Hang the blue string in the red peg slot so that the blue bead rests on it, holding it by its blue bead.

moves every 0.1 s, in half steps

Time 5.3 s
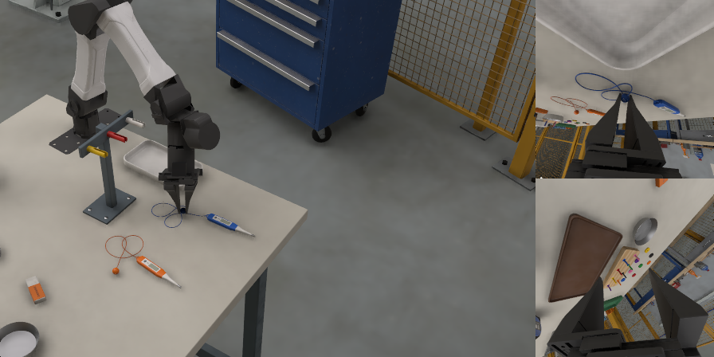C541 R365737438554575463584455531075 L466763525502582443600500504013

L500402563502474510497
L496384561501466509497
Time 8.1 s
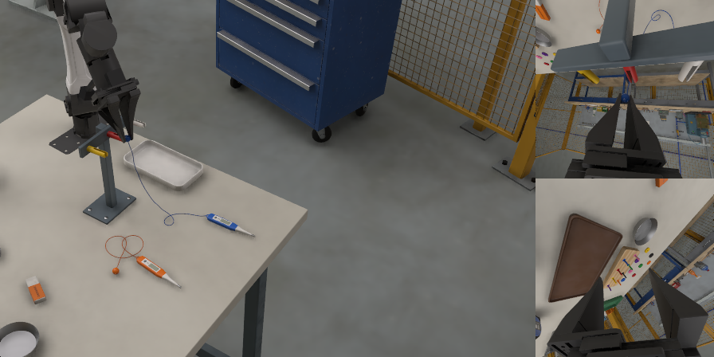C541 R365737438554575463584455531075 L441707513539571442583500556013

hold
hold
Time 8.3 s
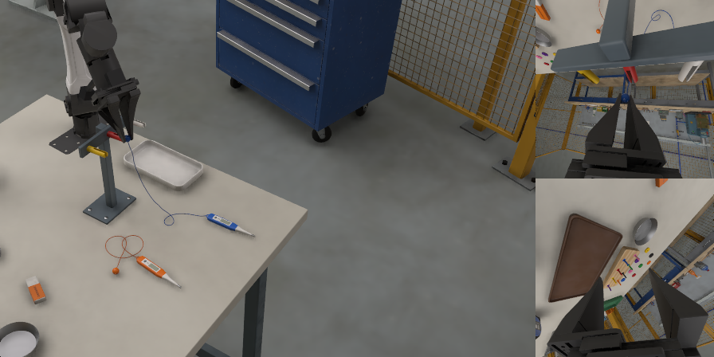C541 R365737438554575463584455531075 L441707513539571442583500556013

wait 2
L502498505498500499500
L500500511498502499500
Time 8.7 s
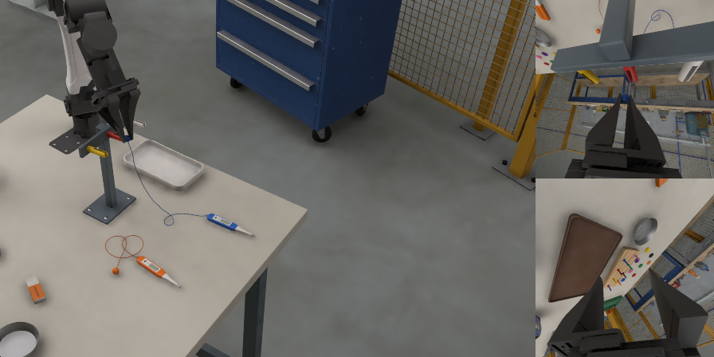C541 R365737438554575463584455531075 L441707513539572442583500556013

L496502516
L493502517
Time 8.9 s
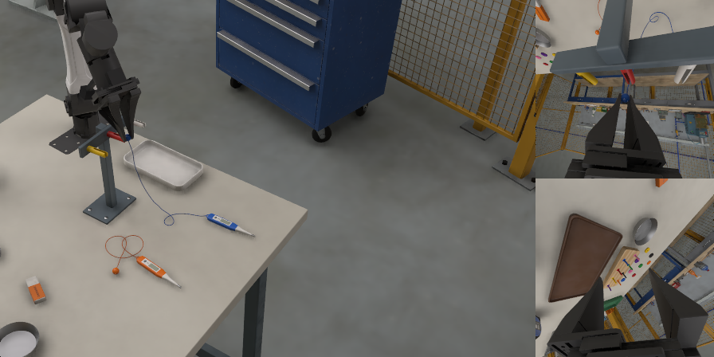C541 R365737438554575463584455531075 L441707515539572442582501557013

hold
L497498503
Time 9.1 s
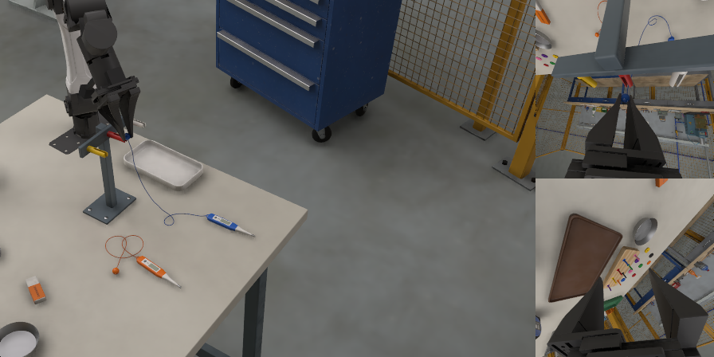C541 R365737438554575463584455531075 L441708516539572442582501557013

hold
hold
L495500502497500497500
